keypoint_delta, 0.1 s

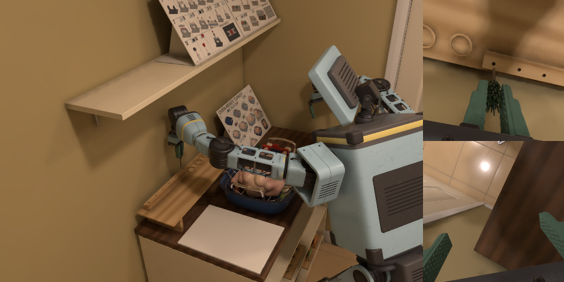R 534 871 1764, 19 96 -22, -98 16 -15, 110. L -206 883 1458, -9 99 6, -48 1 -88, 16. Base. Camera 1097, -3 49 87, 100 7 0

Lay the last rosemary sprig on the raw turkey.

R500500500 L512460499504499504500500496 B500500500
